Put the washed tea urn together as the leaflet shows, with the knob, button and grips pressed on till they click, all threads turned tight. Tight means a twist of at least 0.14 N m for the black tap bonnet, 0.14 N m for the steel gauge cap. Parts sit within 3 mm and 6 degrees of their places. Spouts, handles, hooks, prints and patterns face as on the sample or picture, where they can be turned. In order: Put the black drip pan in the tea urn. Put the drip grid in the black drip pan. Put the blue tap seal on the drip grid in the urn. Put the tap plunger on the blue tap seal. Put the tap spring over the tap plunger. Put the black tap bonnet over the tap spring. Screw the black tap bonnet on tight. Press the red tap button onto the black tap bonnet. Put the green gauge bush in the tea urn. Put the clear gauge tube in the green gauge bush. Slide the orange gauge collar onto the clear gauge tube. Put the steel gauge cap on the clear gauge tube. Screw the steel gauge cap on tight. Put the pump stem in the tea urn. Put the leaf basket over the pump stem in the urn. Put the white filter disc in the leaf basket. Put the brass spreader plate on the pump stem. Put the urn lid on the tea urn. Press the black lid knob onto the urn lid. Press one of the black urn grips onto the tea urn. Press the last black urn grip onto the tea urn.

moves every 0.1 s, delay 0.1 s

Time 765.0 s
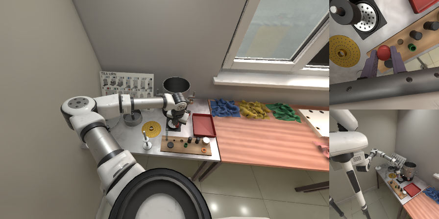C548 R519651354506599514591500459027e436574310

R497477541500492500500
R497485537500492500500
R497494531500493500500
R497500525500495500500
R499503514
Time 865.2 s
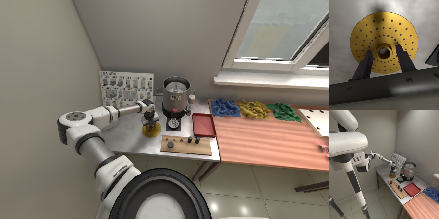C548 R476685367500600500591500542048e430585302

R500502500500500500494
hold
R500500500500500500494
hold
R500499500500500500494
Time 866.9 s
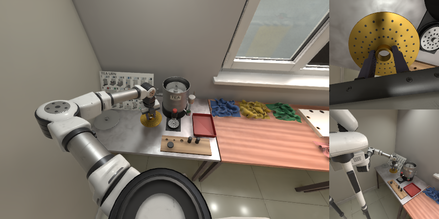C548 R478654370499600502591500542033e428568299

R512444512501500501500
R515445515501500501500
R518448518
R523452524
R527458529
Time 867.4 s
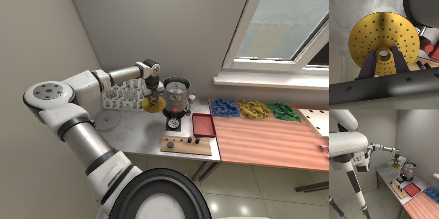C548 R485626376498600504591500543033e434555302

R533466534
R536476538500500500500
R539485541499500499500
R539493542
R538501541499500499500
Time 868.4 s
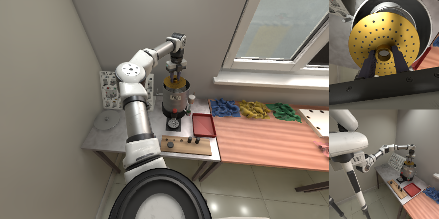C548 R517614411500600500590500543033e476559331

R502514505
R500506501
hold
hold
hold
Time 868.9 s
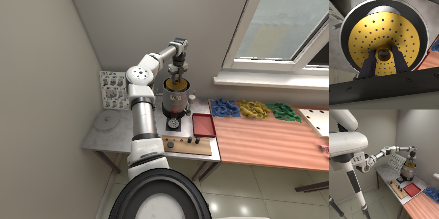C548 R519619414500600501590500543033e480562333

R500505500
R500510500
R500513500
R500513500
R500511499
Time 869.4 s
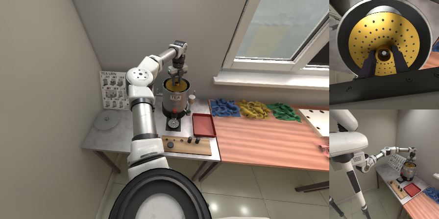C548 R519623414500600501590500543033e480564333

R500509499
R500507500
R500507500
hold
hold
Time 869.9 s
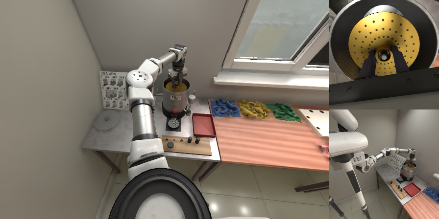C548 R520627414500600501590500543033e479566333

R499500500
hold
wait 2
R500500500500500500510
R500500500500500500509
hold
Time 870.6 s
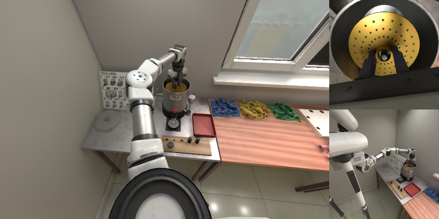C548 R519628414500600501590500543033e479566333

hold
hold
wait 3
R500490500
R500481500
R498474501
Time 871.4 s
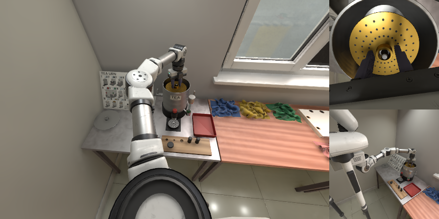C548 R519625414500600501590500543042e479566333

R493475501
R480479499501499500500
R467485496501498501503
R453492492501498501500
R446497490501498501500
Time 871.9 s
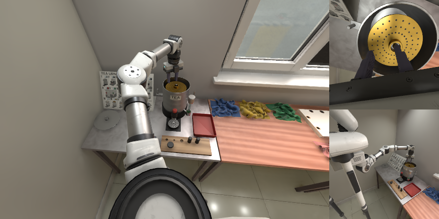C548 R510615413499600502589500545042e475560331

R442503489502498501500
R443507488502498501500
R443511488501498501500
R444514488501498501500
R445518488501498501500
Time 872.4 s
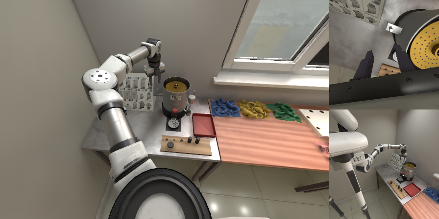C548 R482618407497600505588500548045e454558321

R446520488502498501500
R446522488502498501500
R447522488502498501500
R447524488502498501500
R448525488502498501500
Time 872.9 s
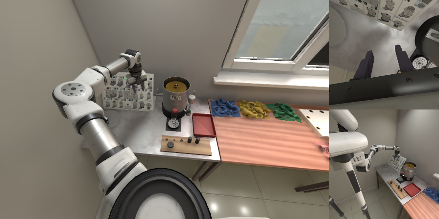C548 R455628401495600508586500551045e439561310

R449527488502498501500
R449527488502498501500
R450528488501498501500
R450529489501498501500
R451530489501498501500
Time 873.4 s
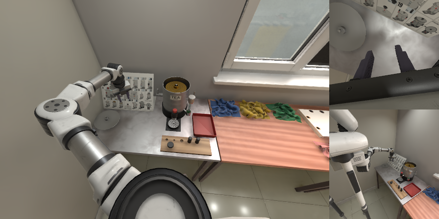C548 R429642394494599510585500553045e429568300

R451531489502498502500
R452532489
R453533489502499501500
R454535490502498501500
R456536491
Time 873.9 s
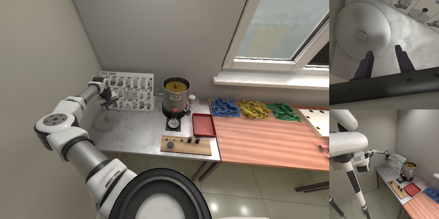C548 R405658388492599513583500556045e424578295

R462535493501499501500
R469533496501499501500
R478529498
R487524500501499501500
R494514501
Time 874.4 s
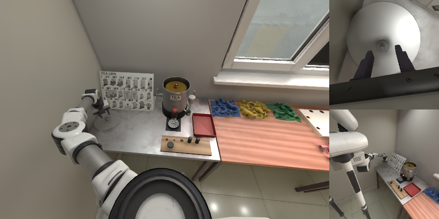C548 R389674386490599514582500557045e426591297

hold
hold
hold
R500507501
R501514501
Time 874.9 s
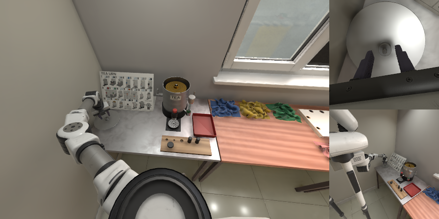C548 R388677386490598514582500558045e427593298

R501517500
R501514500500500501492
R500508500
R500505500500500500500
hold
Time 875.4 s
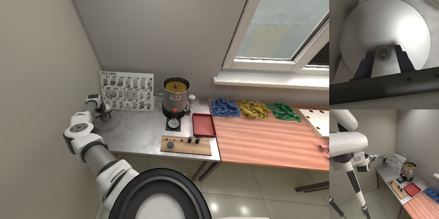C548 R388683386489598514582501558040e429597299

R500500500500500500492
hold
R500499500500500500492
hold
hold
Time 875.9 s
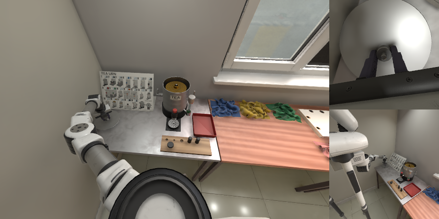C548 R388683386489598514582501558029e430597299

hold
R500489500
R500477500
R502462501
R505454501
R510449502
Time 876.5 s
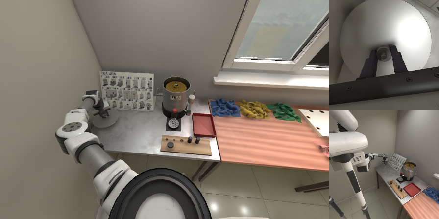C548 R389673386489598514582501558029e427592297

R513448502
R518449504
R521450505
R527452506
R531455506
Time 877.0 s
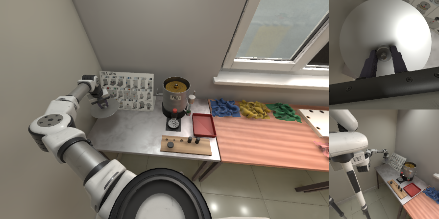C548 R397648388489598514582501558029e423577293

R535458507
R538462508
R542465509
R545469509
R547473509
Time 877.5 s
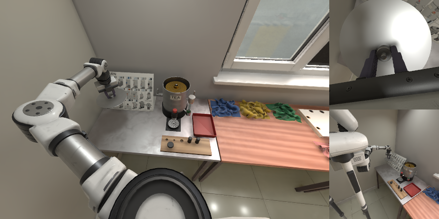C548 R416629392489598514581501558029e425564294

R549476510
R550478510
R552480510
R552482510
R553485511
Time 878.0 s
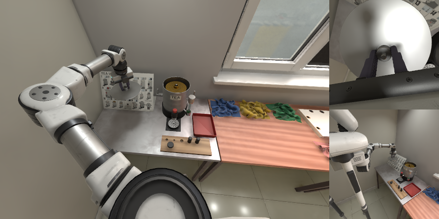C548 R441618397489598514582500558029e431556299

R553487511
R554488511
R554490511
R555491511
R555493511
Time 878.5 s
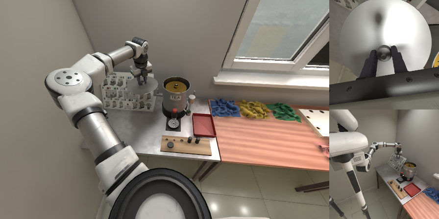C548 R467612403489598514582500558029e442552309

R555494511
R554495511
R554496511
R553497511
R553499510
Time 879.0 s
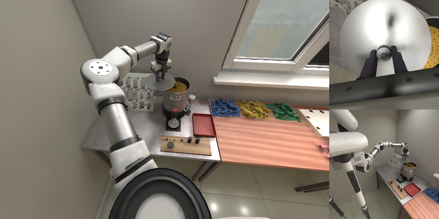C548 R495610409490598514582500558029e457551320

R550501510
R547503509
R537505507
R526506505
R513504503
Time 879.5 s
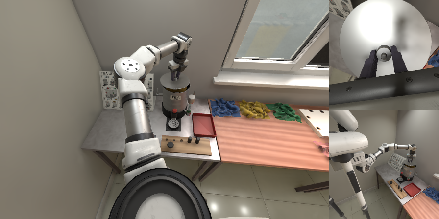C548 R517612414489598514582500558029e474553329

hold
hold
hold
hold
R500504499
R500510498
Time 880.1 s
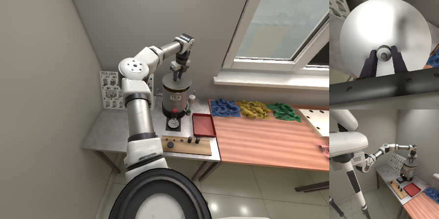C548 R519612414490598514582500558029e477554330

R500513499
R500510500
R500508500
R500507499
R500505499
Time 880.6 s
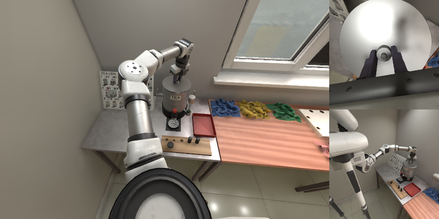C548 R519618414490598514582500558029e476557330

hold
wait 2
R500500500500500500510
R500500500500500500509
hold
hold
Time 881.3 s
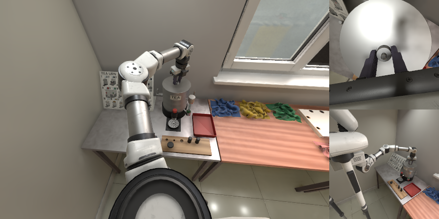C548 R519619414489598514582500558033e476557330

hold
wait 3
R500489500
R501478499
R505472493
R509477484499500500500
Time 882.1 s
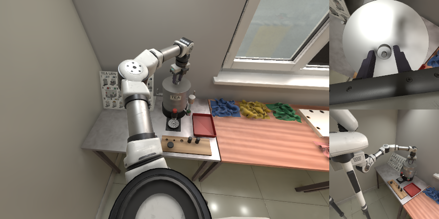C548 R519615414490598514582500558038e476555330

R509487471
R506497460498500499518
R501507450498499499500e464497485
R499514445498499498500e460506485
R497521444498498498500e462508485
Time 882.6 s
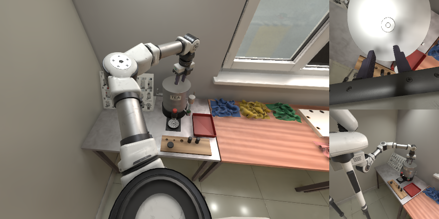C548 R523610399490599513581500558038e468549325

R495525446497498498500e467505484
R493530449497497498500e471506485
R492534452497497498500e473509486
R491539456497497498500
R490541458497496498500
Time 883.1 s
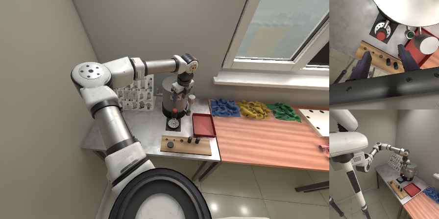C548 R521623373493599510579500561056e451552317

R489544461497496498500
R489544462497496498500
R490546464497496498500
R490546465497496498500
R490547466498497498500
